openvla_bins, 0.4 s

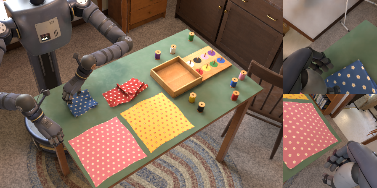R -373 194 1386, -5 66 75, 88 39 -28, 12, tips 15 33 124, 21 60 126, 4 60 126, -13 61 121, -28 63 110. L -346 13 1605, -2 64 77, 81 -44 39, 40, tips 15 -19 124, 21 -75 126, 4 -75 125, -13 -75 121, -28 -77 109. Base. Camera 1310, 4 -66 -75

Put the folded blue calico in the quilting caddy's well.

128 128 128 128 128 128 32 128 128 128 128 128 128 128 128 128 128 128 128 128 128 128 113 153 149 127 135 134 108 128 128 128 128 128 128 128 128 128 128 128 128 128 128 128 128 128 128
